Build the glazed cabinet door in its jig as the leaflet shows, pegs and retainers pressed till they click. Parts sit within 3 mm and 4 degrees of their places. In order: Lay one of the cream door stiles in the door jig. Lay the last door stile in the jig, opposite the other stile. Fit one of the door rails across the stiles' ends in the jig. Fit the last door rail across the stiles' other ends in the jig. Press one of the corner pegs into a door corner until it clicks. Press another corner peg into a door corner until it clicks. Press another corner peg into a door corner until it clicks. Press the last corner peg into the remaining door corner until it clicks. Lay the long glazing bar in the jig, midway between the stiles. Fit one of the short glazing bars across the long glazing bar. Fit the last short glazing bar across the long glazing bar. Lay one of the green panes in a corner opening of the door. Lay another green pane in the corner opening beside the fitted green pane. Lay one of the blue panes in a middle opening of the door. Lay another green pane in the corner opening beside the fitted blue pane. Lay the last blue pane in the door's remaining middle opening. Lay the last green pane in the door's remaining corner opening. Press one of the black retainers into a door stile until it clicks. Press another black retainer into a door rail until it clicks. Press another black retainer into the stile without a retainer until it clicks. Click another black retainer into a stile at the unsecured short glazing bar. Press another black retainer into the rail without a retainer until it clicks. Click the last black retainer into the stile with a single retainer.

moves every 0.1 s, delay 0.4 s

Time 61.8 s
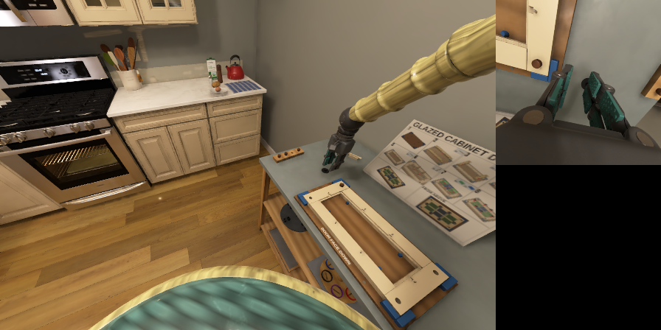C543 R591631396500600500460500592030e592491305

R475502550
R476504549
R480506543
R484509534
R489510523
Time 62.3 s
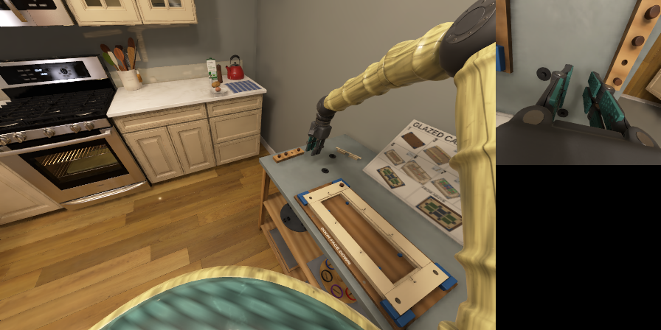C543 R577631426500600500460500592030e579510324

R494509512
R498506505
hold
R500501499
hold
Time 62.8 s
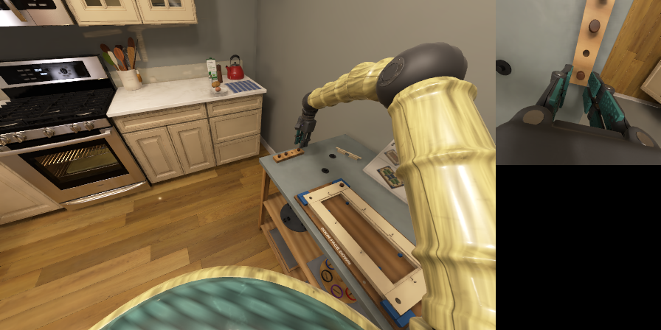C543 R569635442500600500461500592030e573525334

hold
hold
hold
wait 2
R500506500
R500512500
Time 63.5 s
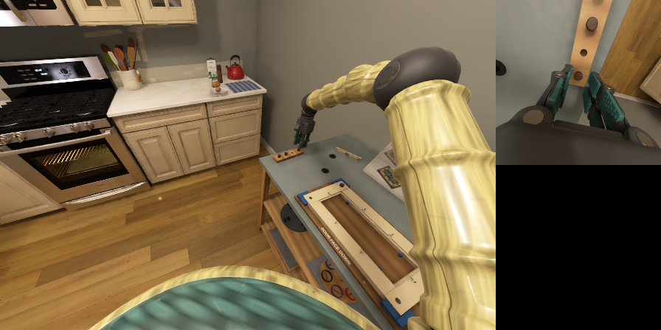C543 R569636443500600501461499592030e573525334

R500514500
R500512500
R500510499
R500507499
R500504500
hold
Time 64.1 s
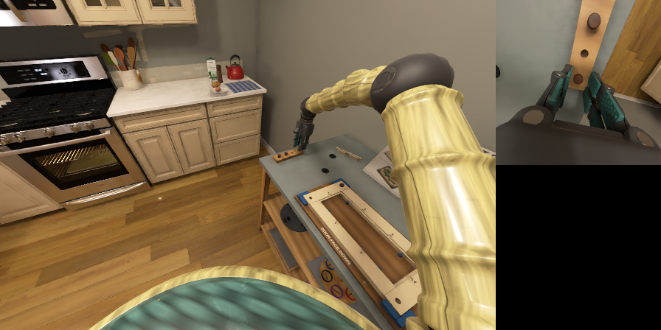C543 R569641443500600501461499592030e573528335

hold
R500499500500500500470
hold
hold
hold
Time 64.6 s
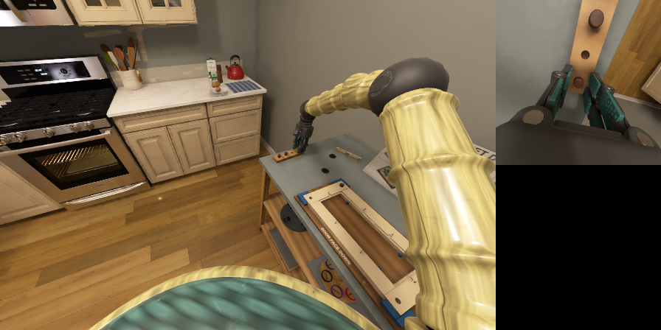C543 R569644443500600501461499592030e573530336

hold
hold
R500492500
R500481498
R503468491
R508461481
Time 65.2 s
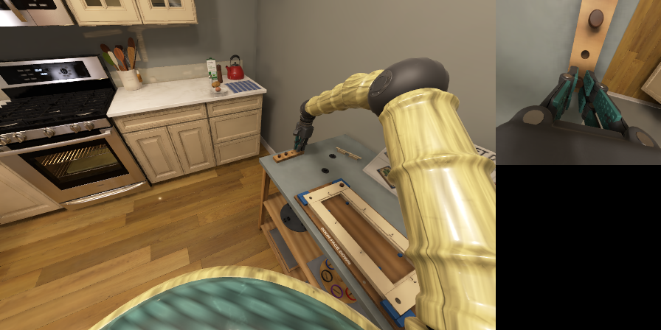C543 R569643443500600501461499592013e573530336

R516465466
R522475452
R525486444e519455466
R526493442e519461466
R526498442e520466467
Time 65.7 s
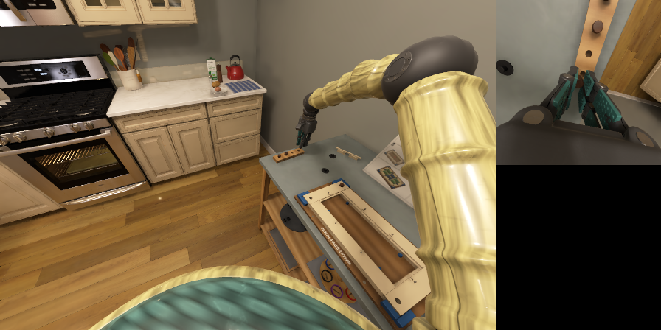C543 R572630437500600501461499592013e577514327

R527499442e521470467
R527500441e520473466
R526500440e520475465
R526500441e519476465
R526499442e519479465
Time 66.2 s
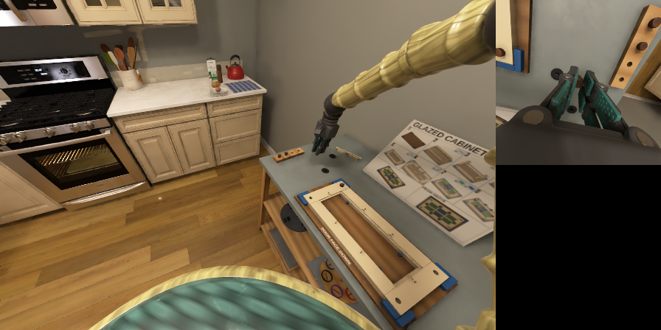C543 R584624410500600502460498592013e585496312

R527500441e518480464
R526500441e517482464
R526500441e516484463
R526500441e516485462
R526499442e515486462
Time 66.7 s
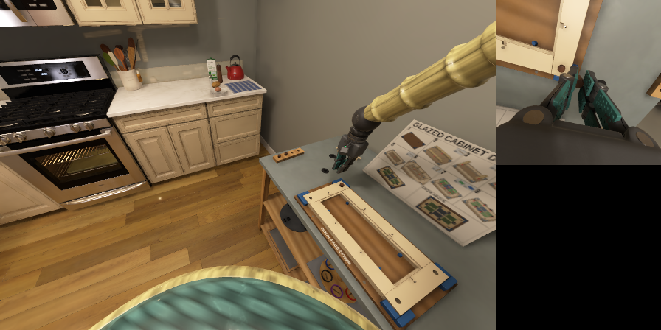C543 R599624376500600502460498592013e598479289

R526499441e514488462
R526500441
R526500442
R526500442
R526500442
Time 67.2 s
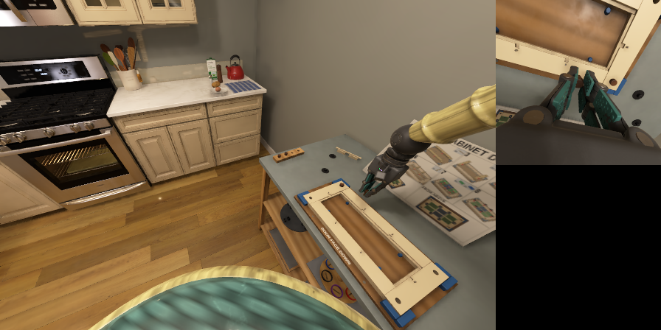C543 R614624345500600502460498592013e607471267

R525501442
R525504442
R524510446e508499472
R521515453e508502482
R515519467e508505497
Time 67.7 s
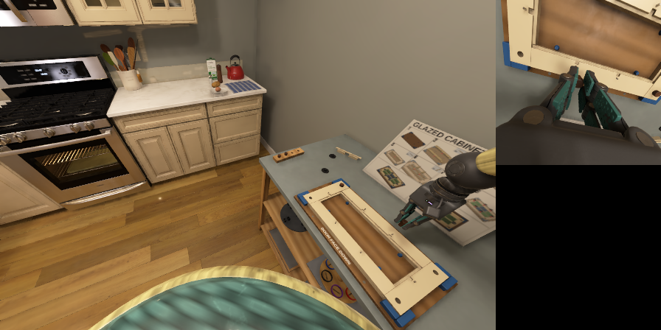C543 R626624316500600502460498592013e613468248

R509521479e508507509
R505517490e506506514
R502512496e504505512
Re502503507
R500501500
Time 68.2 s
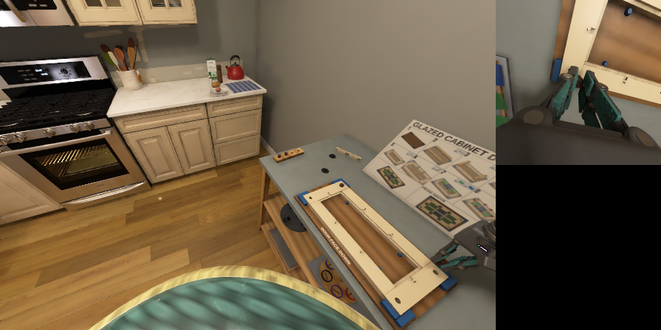C543 R638632289500600501460499592013e620469235

hold
hold
hold
hold
hold
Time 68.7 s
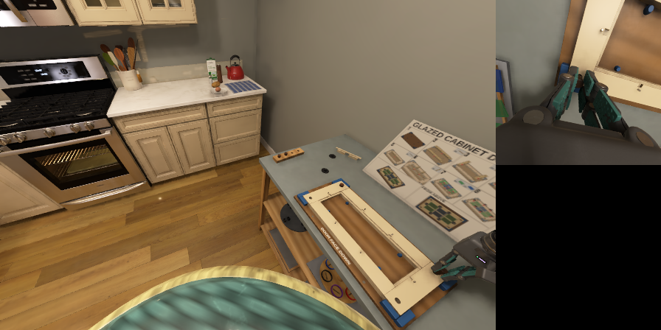C543 R639637288500600501460499592013e622470238

R499499501
hold
R499500500
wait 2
R500502500
R500504501
R500505501
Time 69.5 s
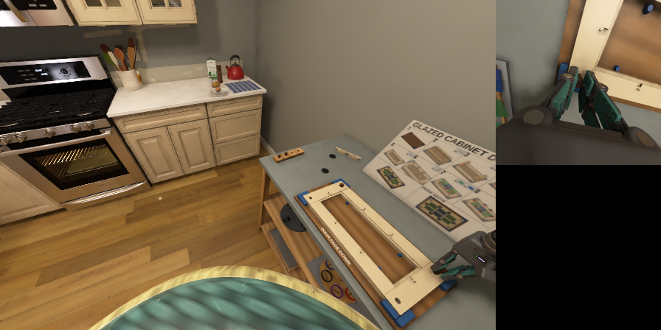C543 R639637288500600501460499592013e621470238

R499505500
R499505500
R500504500
R500503500
hold
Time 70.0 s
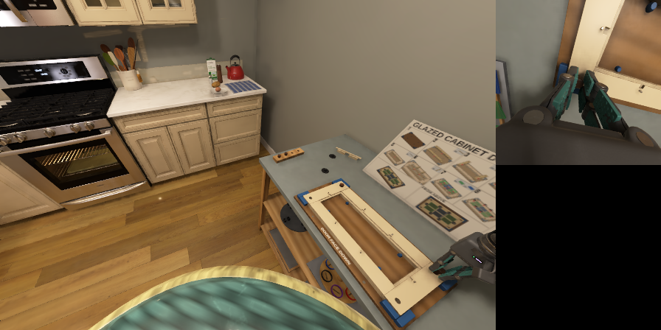C543 R639639288500600501460499592013e622471240

hold
hold
R499502500
R499504500
R499505500
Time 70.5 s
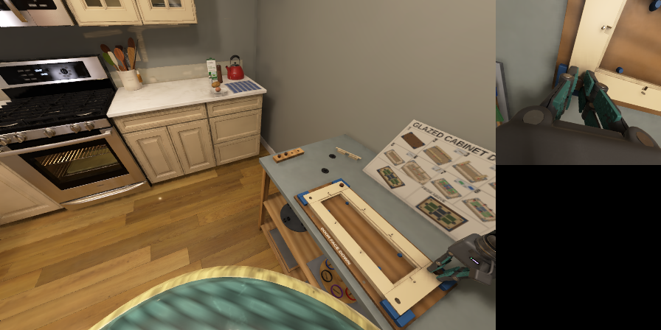C543 R639640288500600501460499592013e623472242

R500507500
R500508500
R500509500
R500510500
R499509500
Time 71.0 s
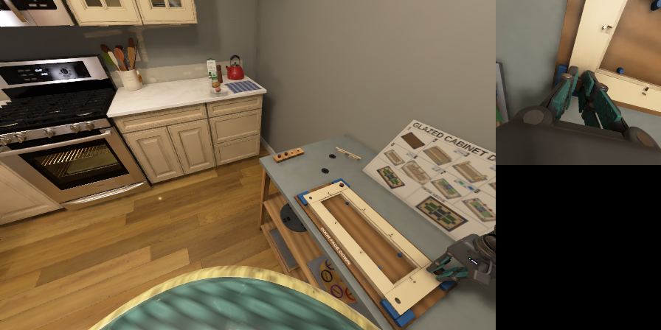C543 R640641288501600501460499592013e623472243

R499507500
R499505500
R499503500
R499501500
R499500500
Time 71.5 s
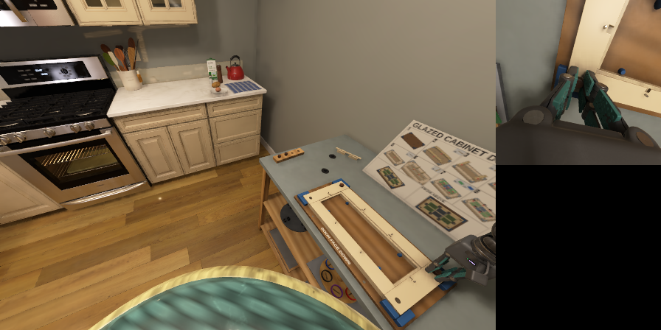C543 R640642288501600501460499592013e623473245

hold
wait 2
R500500500500500501517
hold
R500500500
hold
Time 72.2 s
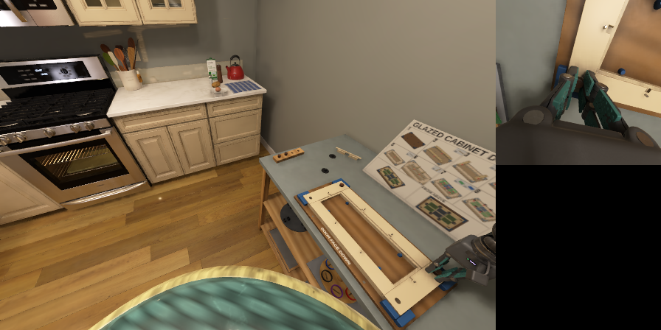C543 R639642288500600501460499592013e623473244

R499498500
R499492500
R498485503
R492478513
R484476525
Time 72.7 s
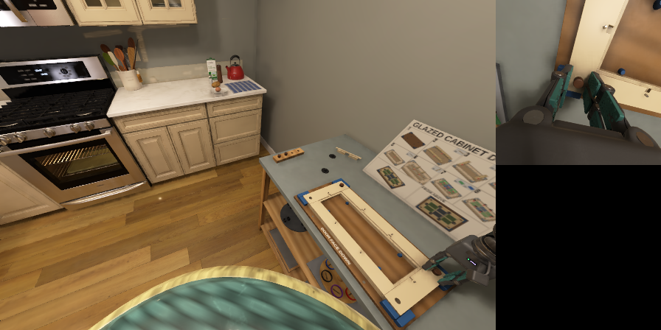C543 R639642288499600501460499592030e624473243

R476481539499501500500e479491518
R471488547
R468495551500502500500
R468498552501503500500
R467500552501503500500
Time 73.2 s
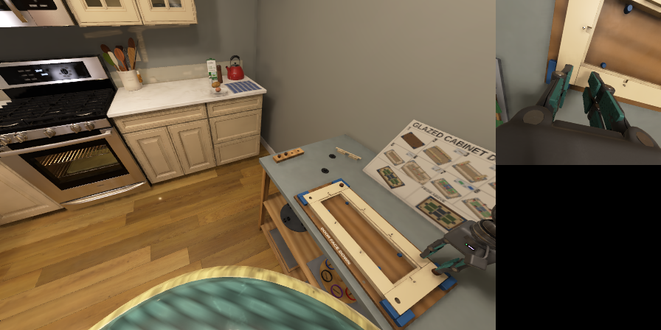C543 R633631298500600500461499592030e617468243

R467500553501503501500
R467500553501503501500
R468500552501504501500
R468501552500504501500e479509538
R468501552501504500500e477510537
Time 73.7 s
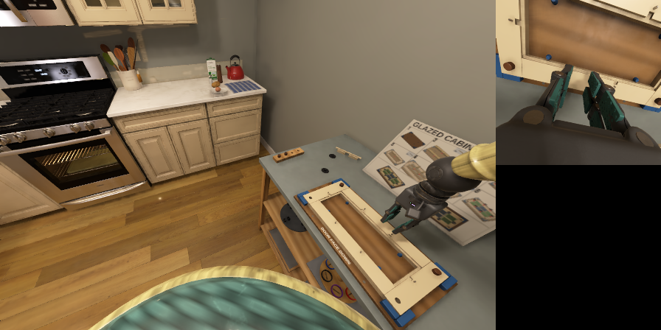C543 R615630326500600500465500594030e606469264

R468500553501503500500e478511535
R468500553501503500500
R468500552501504501500
R468501552501504501500
R468500553501503500500
